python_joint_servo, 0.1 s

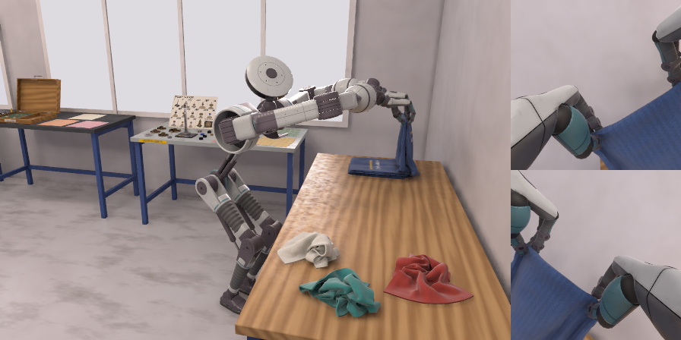R joints 143 -13 -92 76 48 -58 74, 733 500 1126, 39 25 -89, 74 49 46, 2, tips 26 38 153, 29 61 155, 4 58 154. L joints 96 103 -48 110 61 -48 45, 662 696 1129, 42 17 -89, -83 -33 -45, 2, tips 17 -38 153, 30 -59 154, 7 -61 154. Torso joints 321. Base. Camera 1344 -1816 1587, -54 78 -31, 82 57 0
right.servo_j([2.489, -0.223, -1.604, 1.328, 0.845, -1.014, 1.299])
right.gripper.move(0.002)
right.move_thumb(0.026, 0.038, 0.153)
right.move_index(0.029, 0.061, 0.155)
right.move_middle(0.004, 0.058, 0.154)
left.servo_j([1.670, 1.793, -0.841, 1.920, 1.060, -0.844, 0.778])
left.gripper.move(0.002)
left.move_thumb(0.017, -0.038, 0.153)
left.move_index(0.030, -0.059, 0.154)
left.move_middle(0.007, -0.061, 0.154)
torso.move(0.321)
base.move(0.000, 0.000, 0.000)

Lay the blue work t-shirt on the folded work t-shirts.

right.servo_j([2.477, -0.213, -1.607, 1.382, 0.843, -1.050, 1.320])
right.gripper.move(0.000)
right.move_thumb(0.025, 0.072, 0.139)
right.move_index(0.028, 0.038, 0.143)
right.move_middle(0.007, 0.050, 0.148)
left.servo_j([1.660, 1.840, -0.874, 1.966, 1.065, -0.823, 0.810])
left.gripper.move(0.000)
left.move_thumb(0.026, -0.073, 0.139)
left.move_index(0.028, -0.037, 0.143)
left.move_middle(0.007, -0.049, 0.148)
